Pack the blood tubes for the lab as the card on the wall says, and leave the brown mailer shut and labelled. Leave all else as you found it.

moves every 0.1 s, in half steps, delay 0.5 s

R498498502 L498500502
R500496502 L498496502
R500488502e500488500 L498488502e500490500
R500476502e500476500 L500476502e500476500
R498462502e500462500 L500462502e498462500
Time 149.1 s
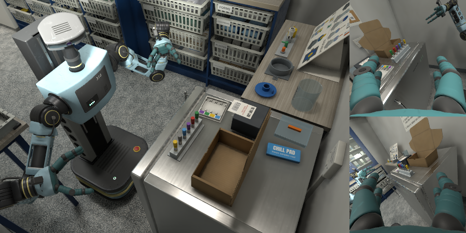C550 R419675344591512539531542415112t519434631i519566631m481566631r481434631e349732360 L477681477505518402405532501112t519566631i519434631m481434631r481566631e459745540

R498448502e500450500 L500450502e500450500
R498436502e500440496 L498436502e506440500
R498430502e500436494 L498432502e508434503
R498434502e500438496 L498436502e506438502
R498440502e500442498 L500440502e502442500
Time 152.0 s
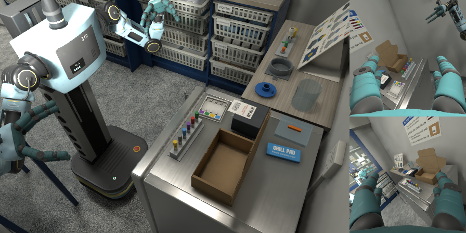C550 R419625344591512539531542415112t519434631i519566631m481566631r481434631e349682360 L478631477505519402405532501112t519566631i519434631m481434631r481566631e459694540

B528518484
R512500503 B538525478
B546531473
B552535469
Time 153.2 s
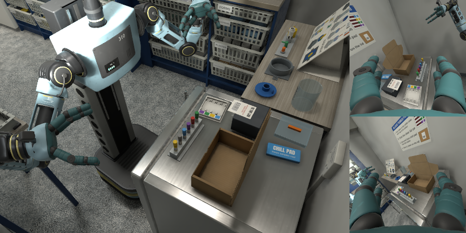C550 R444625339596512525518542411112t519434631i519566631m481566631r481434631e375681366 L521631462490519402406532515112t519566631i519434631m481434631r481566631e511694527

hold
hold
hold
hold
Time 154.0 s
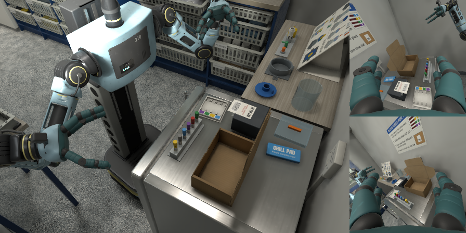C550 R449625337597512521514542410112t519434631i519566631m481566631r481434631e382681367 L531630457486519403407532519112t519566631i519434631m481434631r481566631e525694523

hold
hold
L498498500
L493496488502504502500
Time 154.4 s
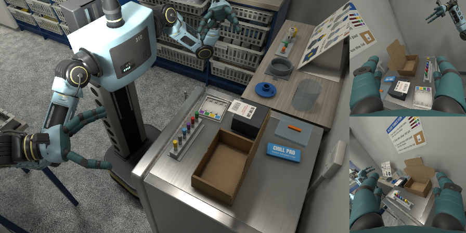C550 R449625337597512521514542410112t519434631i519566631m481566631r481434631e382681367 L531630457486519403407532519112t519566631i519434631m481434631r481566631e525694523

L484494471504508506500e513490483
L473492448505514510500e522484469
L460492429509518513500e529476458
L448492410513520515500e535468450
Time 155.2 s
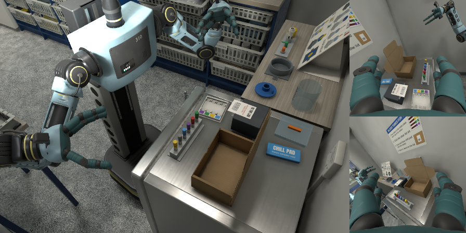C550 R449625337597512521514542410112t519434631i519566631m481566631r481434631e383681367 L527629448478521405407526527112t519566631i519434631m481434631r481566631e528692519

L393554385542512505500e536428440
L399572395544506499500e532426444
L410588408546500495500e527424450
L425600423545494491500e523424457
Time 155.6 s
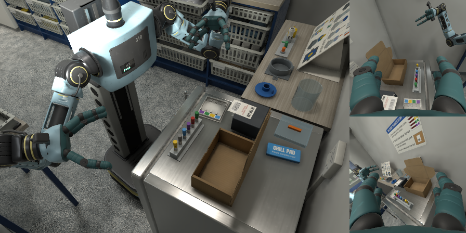C550 R449625337597512521514542410112t519434631i519566631m481566631r481434631e382681367 L516630432466530411409515540112t519566631i519434631m481434631r481566631e535684510

L444606438541490489500e518428467
L463602454535486486500e516438477
L480594467529486486500e511446483
L493578478523488485500e509454487
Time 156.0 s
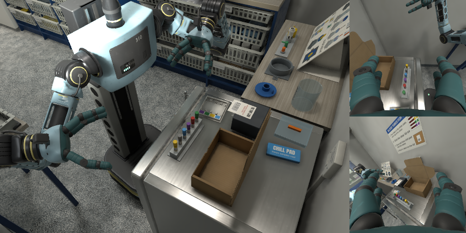C550 R449625337597512521514542410112t519434631i519566631m481566631r481434631e382681367 L500641413460550423412502547112t519566631i519434631m481434631r481566631e540672500

L499558488517490489500e507466492
L502534494510494493500
hold
hold
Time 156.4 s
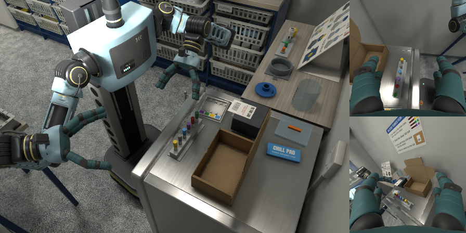C550 R449625337597512521514542410112t519434631i519566631m481566631r481434631e382681367 L492657404469568433409499541112t519566631i519434631m481434631r481566631e543662495

hold
hold
hold
hold
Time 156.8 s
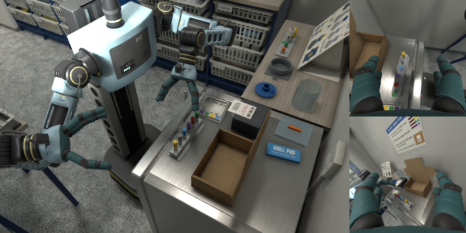C550 R449625337597512521514542410112t519434631i519566631m481566631r481434631e382681367 L493665402475574438407500538112t519566631i519434631m481434631r481566631e544657494

L500498506
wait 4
L506522498t500490500i500510500m500510500r500490500
L512548495500498500500t500488500i500512500m500512500r500488500
L523582487t500489500i500512500m500512500r500488500
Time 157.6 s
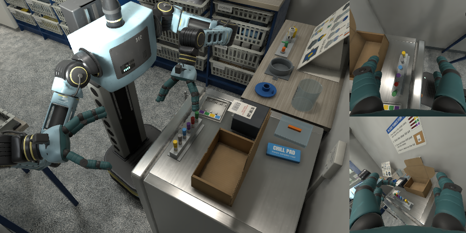C550 R449625337597512521514542410112t519434631i519566631m481566631r481434631e382681367 L493665402475574438407500537112t519566631i519434631m481434631r481566631e544657494

L529602486t500489500i500511500m500511500r500489500
L531600486t500489500i500511500m500511500r500489500
L525582490t500489500i500511500m500511500r500489500
L514550495t500497500i500507500m500507500r500493500
L508526499t500485499i500525498m500525498r500475498
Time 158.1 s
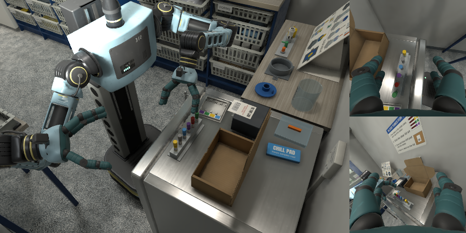C550 R449625337597512521514542410112t519434631i519566631m481566631r481434631e382681367 L494671401475574438407500537095t519555631i519444631m481444631r481556631e544660496

Lt500497500i500505500m500505500r500495500
Lt500484498i500522497m500522497r500478497
Lt500505500i500491500m500491500r500509500
hold
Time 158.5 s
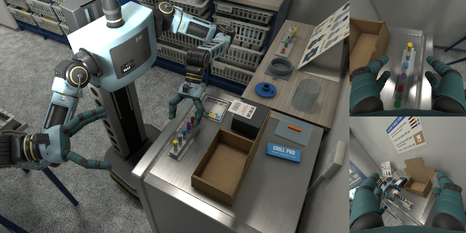C550 R449625337597512521514542410112t519434631i519566631m481566631r481434631e382681367 L499686399475574438407500537072t519544631i519456631m481456631r481544631e543667500

hold
Lt500504500
hold
L498510502
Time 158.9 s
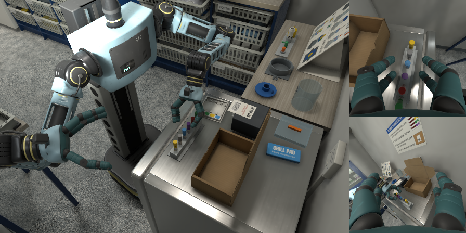C550 R449625337597512521514542410112t519434631i519566631m481566631r481434631e382681367 L499687398475574438407500537046t519533631i519471631m481471631r481529631e542667500

L500526502
L500542502
L500548502
L500546502
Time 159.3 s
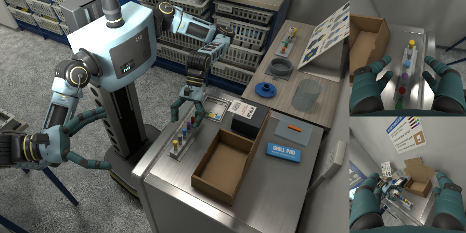C550 R449625337597512521514542410112t519434631i519566631m481566631r481434631e382681367 L499687398476574438407500537067t519541631i519459631m481459631r481541631e542667500

L500540502
L500528504500502500500
L500516504
hold
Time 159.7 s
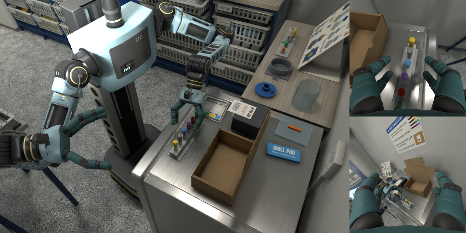C550 R449625337597512521514542410112t519434631i519566631m481566631r481434631e382681367 L499692398475574438407500537067t519542631i519458631m481458631r481542631e542669501

hold
hold
Lt500490500i500510500
Lt500477501i500514501
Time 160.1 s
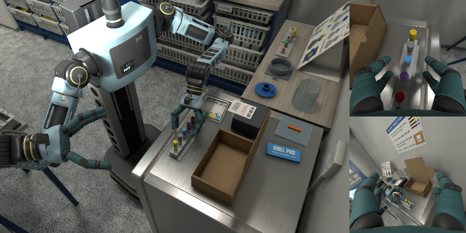C550 R449625337597512521514542410112t519434631i519566631m481566631r481434631e382681367 L499697398475574438407500537067t519542631i519458631m481458631r481542631e541671502

hold
Lt500479500i500512501
Li500513500
Lt500493499i500513500
Li500513499
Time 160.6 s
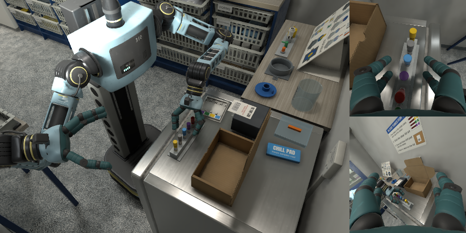C550 R449625337597512521514542410112t519434631i519566631m481566631r481434631e382681367 L499698398475575438407500537053t519533632i519464632m481458631r481542631e541672502

hold
Li500507499
Li500509497
Lt500498499i500511496
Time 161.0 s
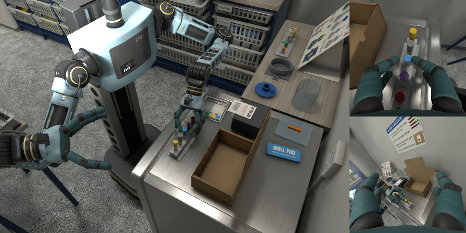C550 R449625337597512521514542410112t519434631i519566631m481566631r481434631e382681367 L499698398475575438407500537018t519513632i519479632m481458631r481542631e541672502

Lt500497498i500513495
Lt500495498i500513495
Lt500492497i500513495
L500486502t500489497
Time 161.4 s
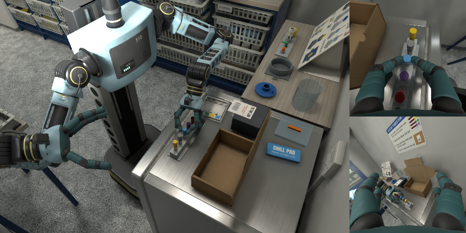C550 R449625337597512521514542410112t519434631i519566631m481566631r481434631e382681367 L499698398475575438407500537013t519514632i519485632m481458631r481542631e541672502

L500462502
L498436502
L496414504t500498499i500500499
L481406519509498493500t500497499
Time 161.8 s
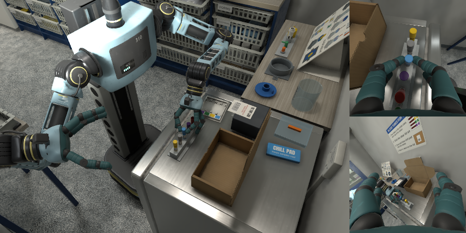C550 R449625337597512521514542410112t519434631i519566631m481566631r481434631e382681367 L499698398475575438407500537011t519515631i519488631m481458631r481542631e541672502

L459404543523498481500t500496498i500502498
L456418567538496468500t500495498i500505498
L479436583549492459500t500494498i500508497
L522462590553488453500i500511497
